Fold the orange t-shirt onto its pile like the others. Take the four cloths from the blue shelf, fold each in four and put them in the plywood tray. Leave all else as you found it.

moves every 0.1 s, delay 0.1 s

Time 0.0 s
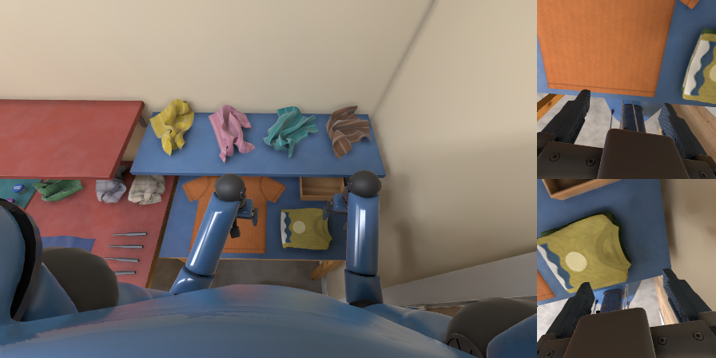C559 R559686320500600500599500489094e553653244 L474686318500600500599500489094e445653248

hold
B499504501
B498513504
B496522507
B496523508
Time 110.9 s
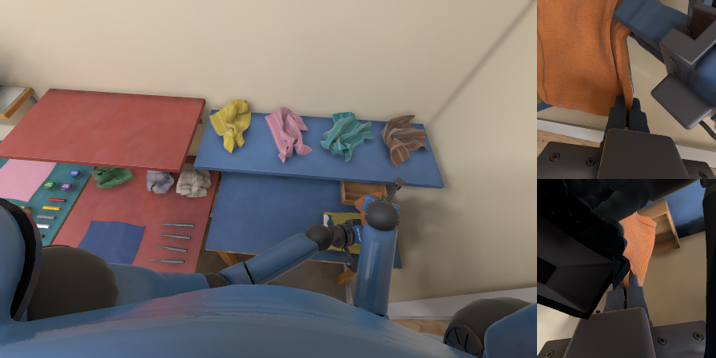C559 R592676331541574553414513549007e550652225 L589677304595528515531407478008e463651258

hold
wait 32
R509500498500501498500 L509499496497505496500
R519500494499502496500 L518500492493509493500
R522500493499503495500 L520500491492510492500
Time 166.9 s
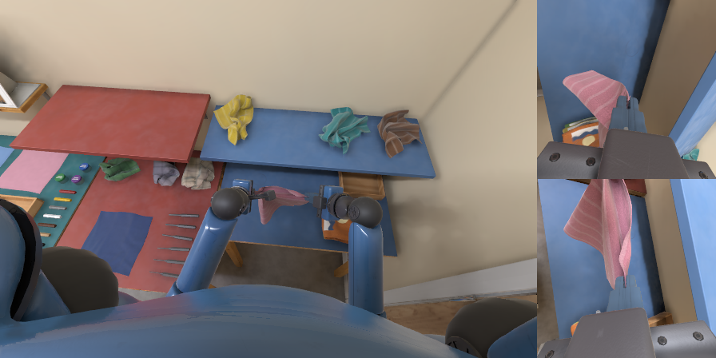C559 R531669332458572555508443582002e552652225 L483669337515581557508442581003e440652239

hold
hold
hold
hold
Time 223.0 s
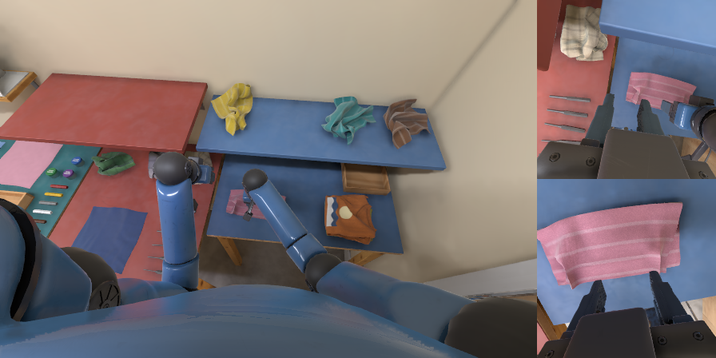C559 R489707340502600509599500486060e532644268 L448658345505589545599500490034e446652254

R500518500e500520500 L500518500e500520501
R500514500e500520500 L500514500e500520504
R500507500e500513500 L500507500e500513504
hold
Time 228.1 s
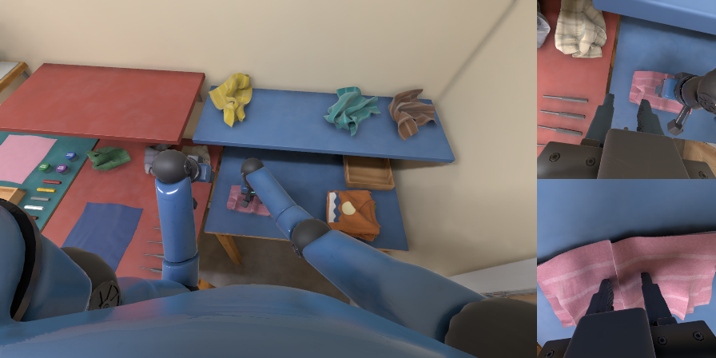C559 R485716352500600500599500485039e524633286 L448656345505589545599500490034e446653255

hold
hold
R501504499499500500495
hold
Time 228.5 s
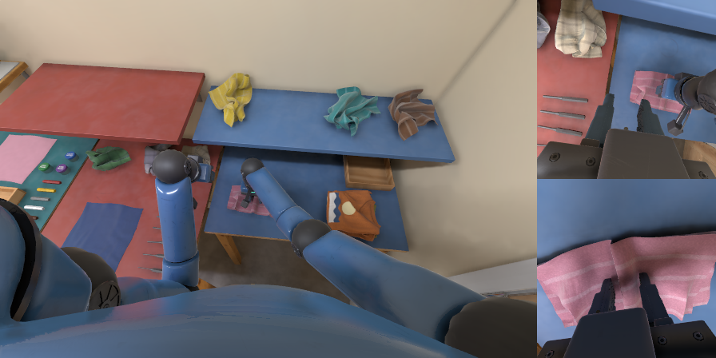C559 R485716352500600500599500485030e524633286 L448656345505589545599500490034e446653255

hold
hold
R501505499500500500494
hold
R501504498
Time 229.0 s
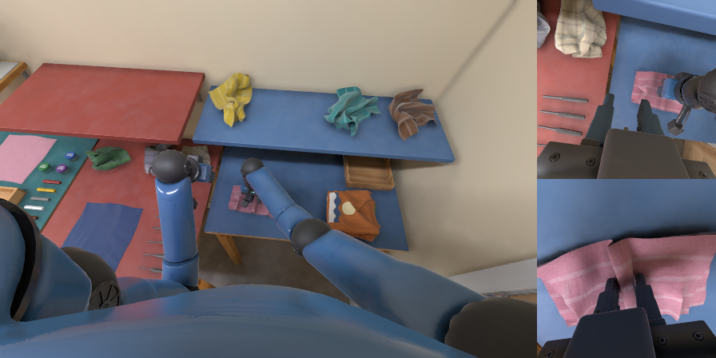C559 R485716352500600500599500485025e524633287 L448656345505589545599500490034e446653255

hold
R501505499500500499495
hold
R501504498
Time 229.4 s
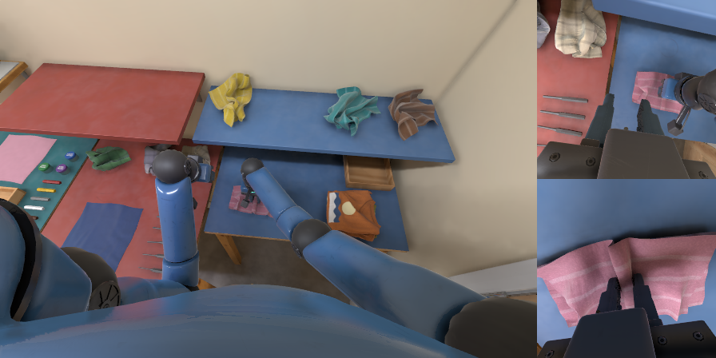C559 R485716352500600500599500485020e524633286 L448656345505589545599500490034e446653255

R501504498499500500500
R501504499499500500494
hold
R501505498
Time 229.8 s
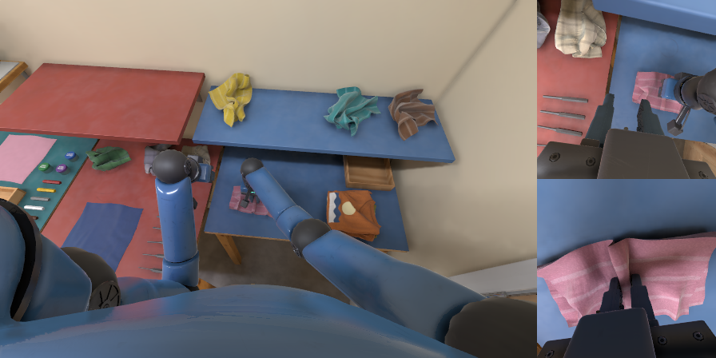C559 R485716352500600500599500485015e524633286 L448656345505589545599500490034e446653255

hold
R502505498500500500495
hold
hold
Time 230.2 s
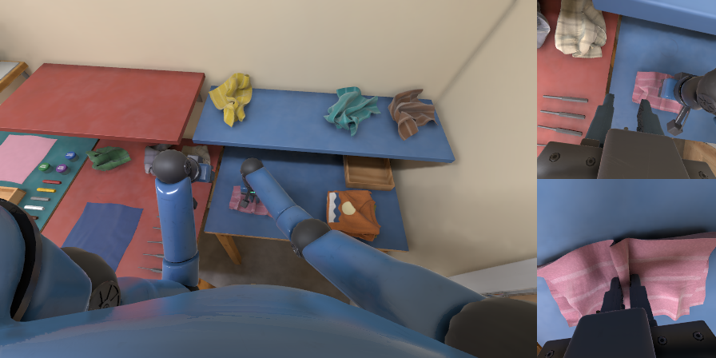C559 R485716352500600501599500485013e524633286 L448656345505589545599500490034e446653255

hold
R501505498499500499493
hold
hold
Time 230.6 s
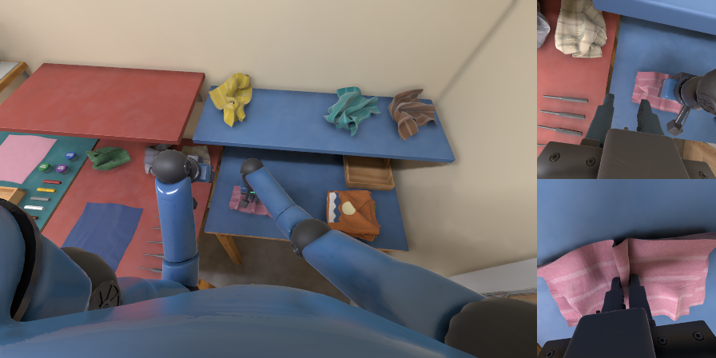C559 R484716352500600500599500485011e524633286 L448656345505589545599500490034e446653255

hold
R502504498499500500494
hold
R502505499
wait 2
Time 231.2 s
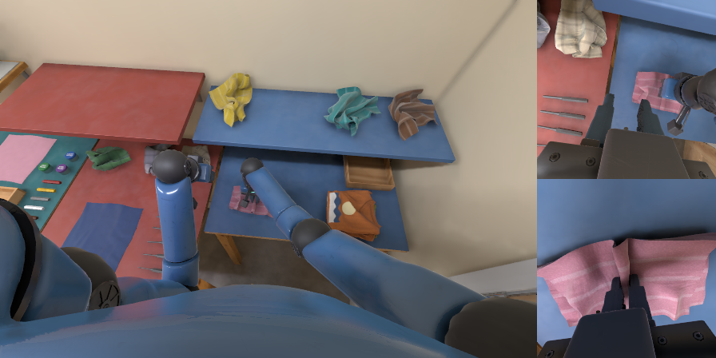C559 R485716352500600500599500485011e524633287 L448656345505589545599500490034e446653255

hold
hold
hold
R501498499
R502495496500501500500
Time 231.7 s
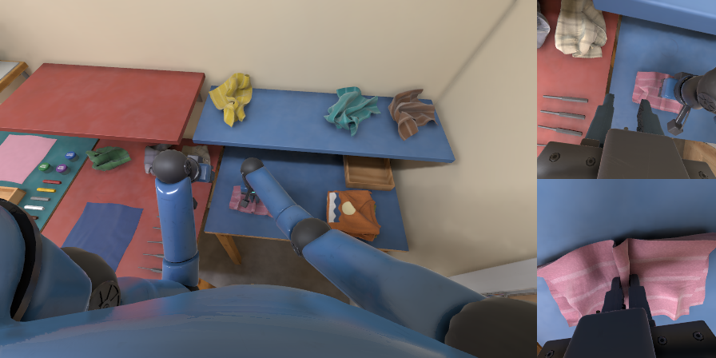C559 R485715352500600500599500485011e524633286 L448656345505589545599500490034e446653255

R501491496
R501488494
R500485493
R500485490500501499500
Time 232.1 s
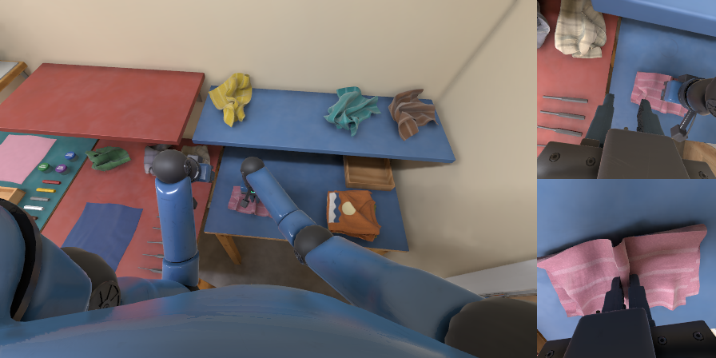C559 R485710349500600500599500485011e526637282 L448656345505589545599500490034e446653255

R500484489
R501483487500501500500
R502482488500502500500
R503481490
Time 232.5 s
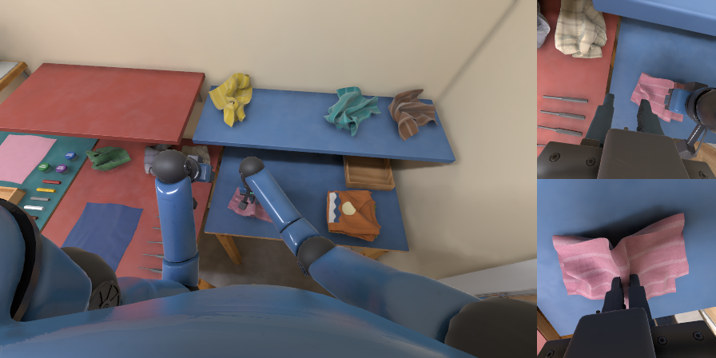C559 R485703344500600501598500482011e528641276 L448656345505589545599500490034e446653255

R504478492500504501500
R506476493500507502500
R509475494500508502500
R511473495500508502500
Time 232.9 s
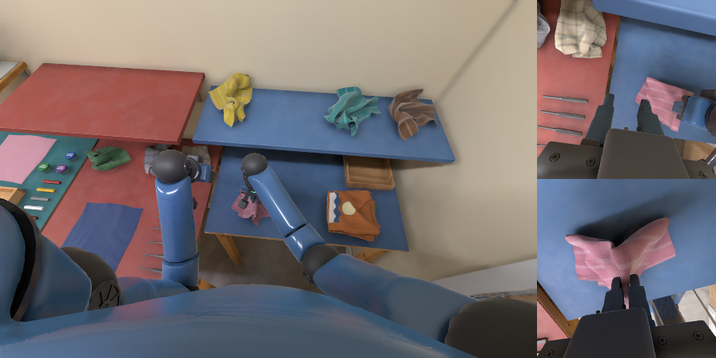C559 R488692341498600501596502474011e531643272 L448656345505589545599500490034e446653255

R513471495500508502500
R513471497500508502500
R508483498500505501500
R502495499
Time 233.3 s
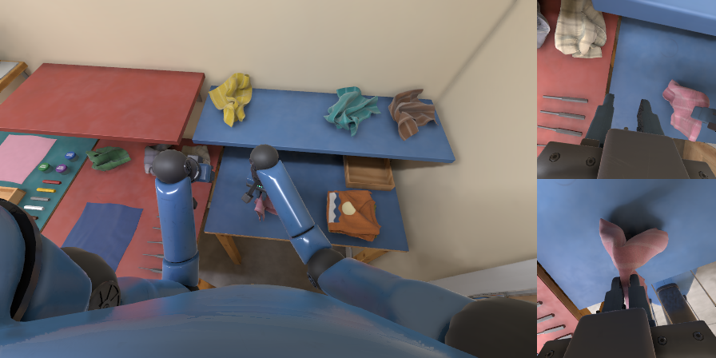C559 R493681339495600502593505464011e534644271 L448656345505589545599500490034e446653255

hold
hold
hold
hold
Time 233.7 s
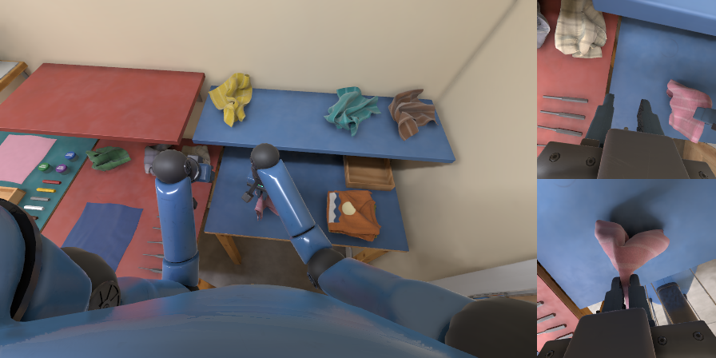C559 R493681339495600502593505464011e534644271 L448656345505589545599500490034e446653255

hold
hold
hold
hold
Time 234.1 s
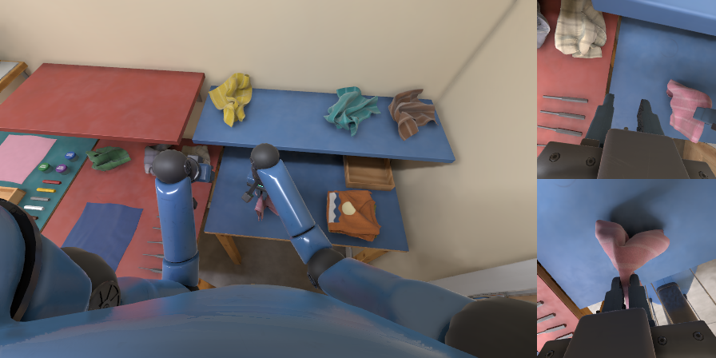C559 R493681339495600502593505464011e534644271 L448656345505589545599500490034e446653255

hold
hold
hold
hold
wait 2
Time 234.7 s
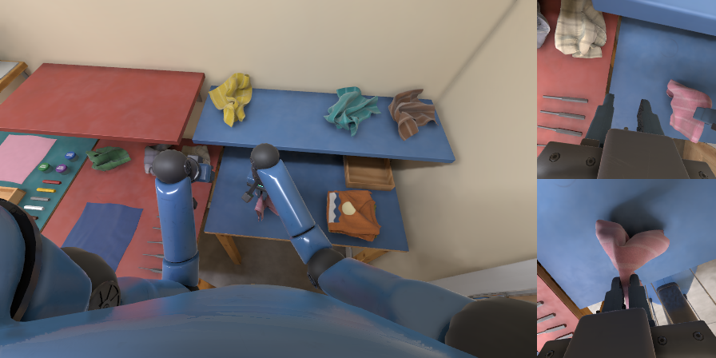C559 R493681339495600502593505464011e534644271 L448656345505589545599500490034e446653255

hold
R500504502502501503500
R499508505505503506500
R499510507507505508500
R499511508509505511500
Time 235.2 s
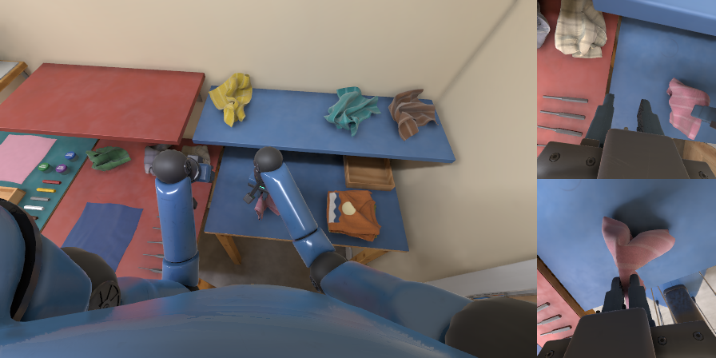C559 R493684341488599508591514460011e536646268 L448656345505589545599500490034e446653255

R500511508510506512500
R500509508510507512500
R500506508509507512500
R501504507509507512500
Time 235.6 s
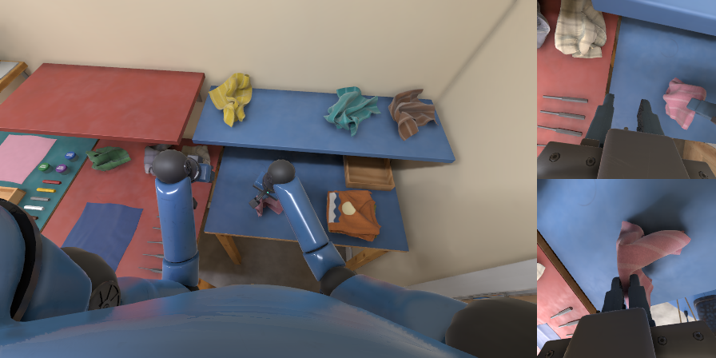C559 R492688345472593524582536456011e542650260 L448656345505589545599500490034e446653255

R502501507509507512500
R503499506509508512500
R504497505509508512500
R506496505509508512500
